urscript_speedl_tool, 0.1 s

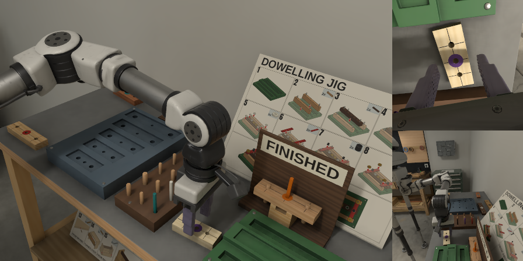R 31 551 534, -1 100 0, -53 -1 -85, 52. Base. Camera 571, 3 54 84, 100 -5 0

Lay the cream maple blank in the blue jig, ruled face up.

speedl(in_tool([0.000, -0.001, 0.023, 0.00, 0.00, 0.00]), a=5)
rq_move(135)
set_base([0.000, 0.000, 0.00])
